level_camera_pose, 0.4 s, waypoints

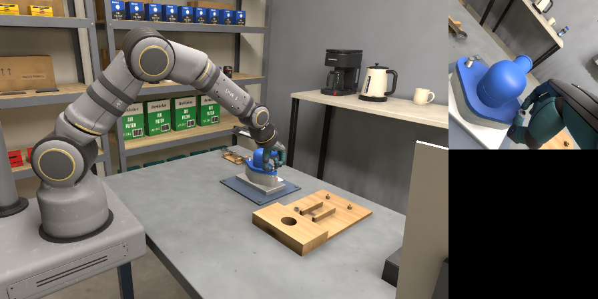R 154 374 855, 0 100 0, 79 0 61, 7, tips 17 25 90, 15 53 92, 5 37 62. Base. Camera 1266, 1 34 94, 100 -2 0
R539594464500600500579500561007t500500500i500500500m500500500 B500500500

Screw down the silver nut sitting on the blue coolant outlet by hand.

R539593464500600500579500561004t487502500i510497500
